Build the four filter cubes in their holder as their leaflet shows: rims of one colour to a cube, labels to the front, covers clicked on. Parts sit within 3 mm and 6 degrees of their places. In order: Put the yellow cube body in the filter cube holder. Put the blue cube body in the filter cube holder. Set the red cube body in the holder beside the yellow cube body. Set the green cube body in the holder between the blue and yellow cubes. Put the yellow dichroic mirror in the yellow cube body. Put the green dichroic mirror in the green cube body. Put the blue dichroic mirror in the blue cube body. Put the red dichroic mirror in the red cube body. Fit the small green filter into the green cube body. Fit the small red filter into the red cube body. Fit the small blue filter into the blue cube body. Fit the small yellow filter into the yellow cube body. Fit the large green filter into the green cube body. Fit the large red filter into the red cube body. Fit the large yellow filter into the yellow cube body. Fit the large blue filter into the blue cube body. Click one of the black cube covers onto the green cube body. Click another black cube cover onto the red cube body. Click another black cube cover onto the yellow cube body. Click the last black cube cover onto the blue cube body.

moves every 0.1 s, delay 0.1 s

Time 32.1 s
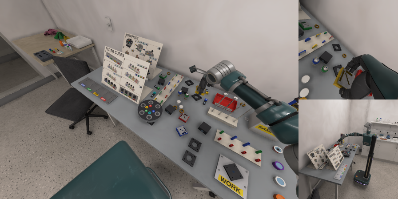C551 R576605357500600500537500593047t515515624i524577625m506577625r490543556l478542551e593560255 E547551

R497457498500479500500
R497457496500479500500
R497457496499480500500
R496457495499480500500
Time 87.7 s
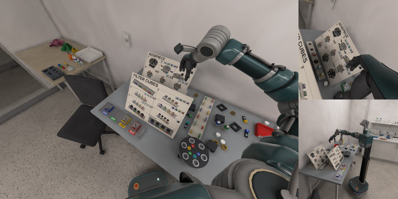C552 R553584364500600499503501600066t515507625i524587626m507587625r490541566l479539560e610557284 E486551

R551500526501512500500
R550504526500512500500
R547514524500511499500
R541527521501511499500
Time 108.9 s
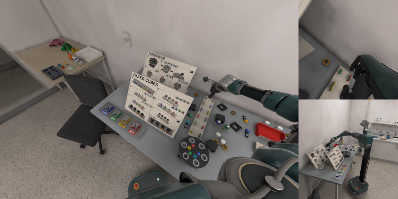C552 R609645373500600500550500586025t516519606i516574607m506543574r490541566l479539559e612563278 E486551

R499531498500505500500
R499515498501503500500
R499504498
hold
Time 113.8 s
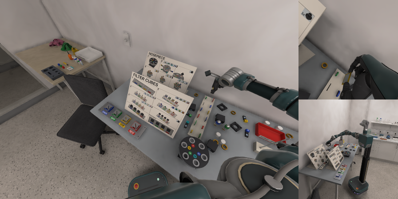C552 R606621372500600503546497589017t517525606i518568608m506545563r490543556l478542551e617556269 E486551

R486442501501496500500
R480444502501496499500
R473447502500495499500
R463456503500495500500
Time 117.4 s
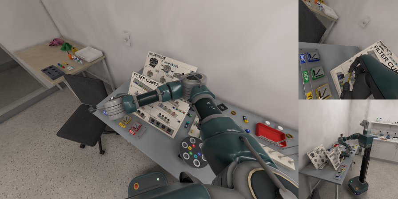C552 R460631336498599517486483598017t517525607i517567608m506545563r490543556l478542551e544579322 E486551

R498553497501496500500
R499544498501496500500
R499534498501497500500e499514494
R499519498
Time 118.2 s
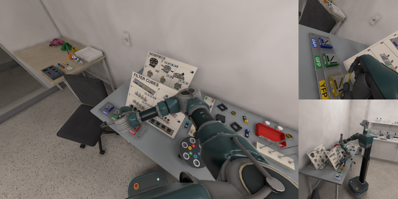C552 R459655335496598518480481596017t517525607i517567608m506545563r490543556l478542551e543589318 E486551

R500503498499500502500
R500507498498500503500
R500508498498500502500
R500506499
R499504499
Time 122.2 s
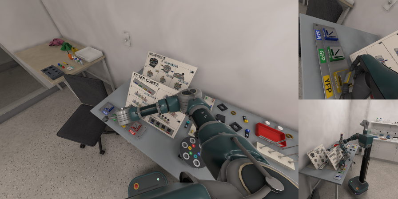C552 R459661335498600497481502598025t517519607i516575608m506543570r490541562l478540556e544589318 E486551

R500486499r500500502
R500474499500497500500m500500502r500500502l501500502
R501464498500491500500e512477508
R505457496500485500500r500499501e520469509
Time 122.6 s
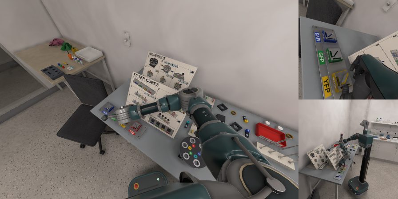C552 R459655335498600497478502598026t516519607i516575608m506543574r490541565l478540558e547585320 E486551

R512455492500481499500r500499501l500499501e529466507
R521458488500479499500e538468502
R529464483500479500500e546471496
R537474479500479500500
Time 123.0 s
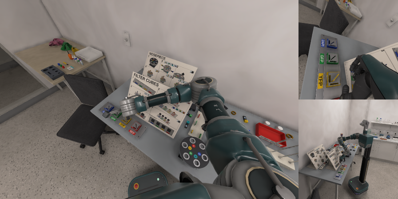C552 R465638332499600497454502589026t516519607i516575608m506543574r490540566l478539559e561572321 E486551

R541485476500479500500
R544494475500479499500
R545498474500479499500
R546500475500479499500
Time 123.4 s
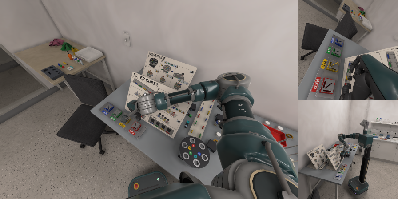C552 R482632323500600498430501572026t516519607i516575608m506543574r490540566l478539559e583566312 E486551

R546501475500479500500e551481462
R547501476499479499500e549480458
R547500477499479499500
R548501479499479499500
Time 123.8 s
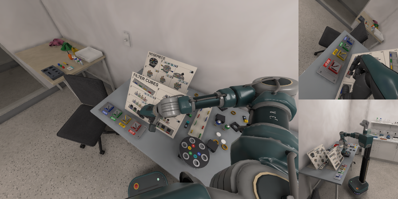C552 R500632313501600498413502549026t516519607i516575608m506543574r490540566l478539559e602559296 E486551

R548501480500479499500
R549500482500479499500
R549500483500478499500
R550500485499478500500
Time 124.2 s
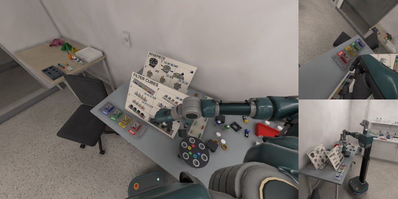C552 R519632306501600499402501522026t516519607i516575608m506543574r490540566l478539559e615556274 E486551

R550500487499478500500
R551500491499479500500
R551500495499479499500
R551500502499478499500e504502478
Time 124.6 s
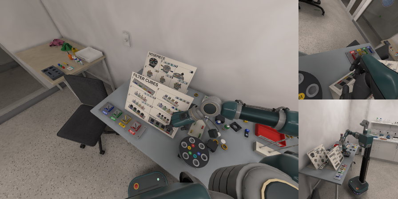C551 R539632302500600500400500493026t516519607i516575608m506543574r490540566l478539559e620556257 E486551

R551500508499478499500e501504490
R548500517499478499500
R544499526499478499500
R539502533499478499500
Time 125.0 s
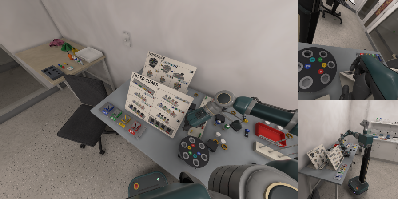C551 R559632307500600500406500465026t516519607i516575608m506543574r490540566l478539559e620557257 E486551

R535506537499479499500
R531515536499479499500
R527525532500478499500
R521535525500478499500
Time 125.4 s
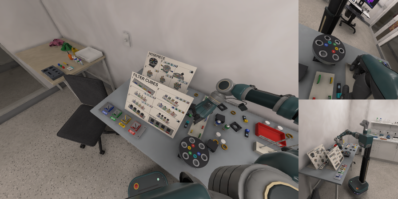C552 R573636320499600500420499439026t516519607i516575608m506543574r490540566l478539559e616556273 E486551

R514540517500479499500e479505543
R508539509500482499500e480507536
R503533503501485499500e483508528
R501523500501490499500
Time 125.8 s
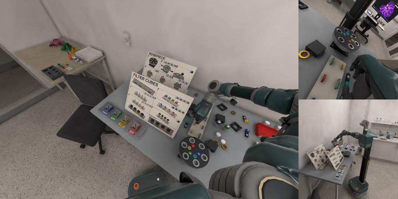C552 R578652327499600499439499421026t516519607i516575608m506543574r490540566l478539559e608558287 E486551

hold
R499502499
R499499499500500500500
hold
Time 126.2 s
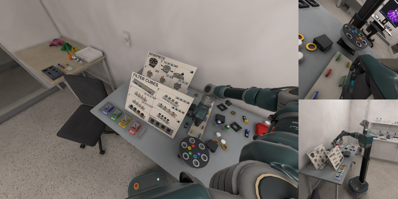C552 R579656327500600500444500417026t516519607i516575608m506543574r490540566l478539559e607559289 E486551

hold
hold
hold
R498506499
R497513500500501499500
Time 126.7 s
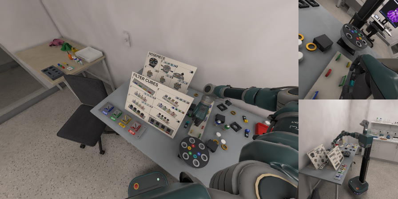C552 R579656327500600500445500417026t516519607i516575608m506543574r490540566l478539559e606560290 E486551

R496517500
R497516500
R499512498500500500500
R499509498e497510503
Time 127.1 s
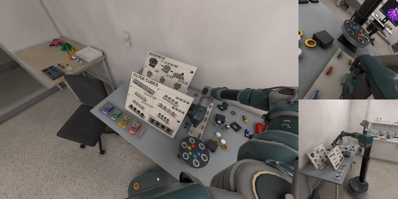C552 R578663328501600499444500417026t516519607i516575608m506543574r490540566l478539559e604563292 E486551

hold
R499502498
hold
hold
Rt500505500i500495500
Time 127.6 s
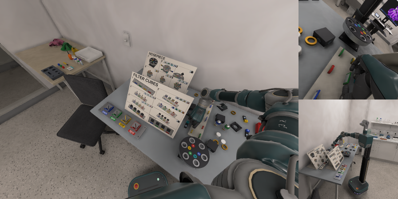C552 R578665328501600499444500417026t516519607i516575608m506543574r490540566l478539559e604564292 E486551

hold
Ri501495500
Ri500495500
Ri501495500
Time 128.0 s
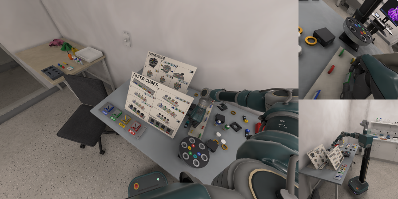C552 R578665327501600499444500417018t516523607i517569608m506543574r490540566l478539559e604564292 E486551

Rt500498500i500499500
Rt500502499i500498499m500500499r500500499
Rt501505498i501497498m500500497r500500497l501500497
Rt501506498i501495498
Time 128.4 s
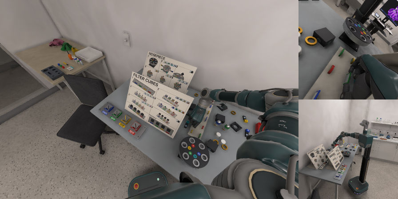C552 R578665327501600499444500417017t517524606i517567608m506543573r490540565l478539558e604564292 E486551

Rm500500497r500500497
Rt500506499i501493498m500500497r500500497l501501498
Rm500500497l501501498
Rt500506498m500500497r500500497l500501498
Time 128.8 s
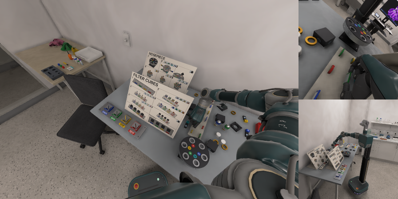C552 R578665327501600499444500417016t517525607i518567608m506543569r490540561l479540555e604564292 E486551

hold
Rm500500497r500501497l500500498
R499497499
R499490499m500500497r500501498l500501498
R499479499500501500500
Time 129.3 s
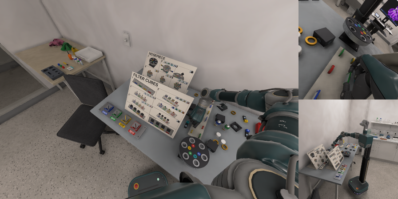C552 R578664327501600499444500417016t517525607i517567608m506543565r490541558l479540553e604563292 E486551

R499466498500506500500
R498455496499511501500m500501499r499501499l500501499
R494449490499516501500
R488448484499519501500
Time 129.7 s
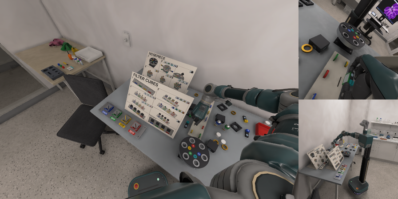C552 R577650327500600499436499423016t517525607i517567608m506544563r490541557l478542551e611558283 E486551

R479455474499521501500m500501499r500502499
R472465466499521502500
R466479460499521502500
R461489459499521502500
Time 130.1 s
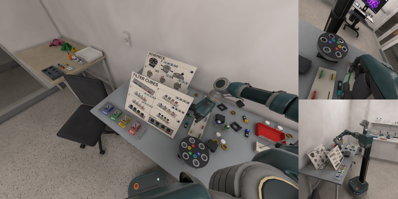C552 R568633316498600498417497444016t517525607i518567608m506545562r490543556l478542551e618556265 E486551

R454497464499521502500
R448500473499521502500
R443501486499521503500
R441501496500521503500
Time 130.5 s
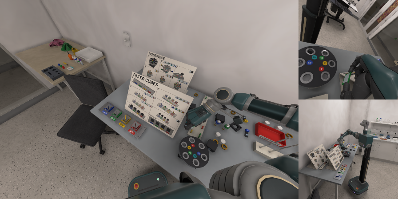C551 R550632304496600498405495470016t517525607i518567608m506545562r490543556l478542551e620555259 E486551

R441501504501521502500
R441501509501521502500
R443500512501521502500
R445500514501520502500e484502544
